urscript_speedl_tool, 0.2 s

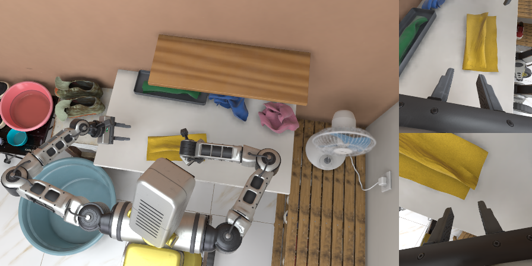R -28 1444 409, 18 97 16, 78 -24 58, 45. L -335 1409 499, 72 68 12, -5 23 -97, 42. Base. Camera 2320, -2 94 33, 100 2 0

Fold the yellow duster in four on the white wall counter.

speedl(in_tool([0.005, -0.004, 0.020, 0.08, 0.01, 0.24]), a=5) # right
rq_move(151) # right
speedl(in_tool([0.004, 0.030, 0.031, -0.05, -0.28, -0.59]), a=5) # left
rq_move(159) # left
set_base([0.000, 0.000, 0.00])
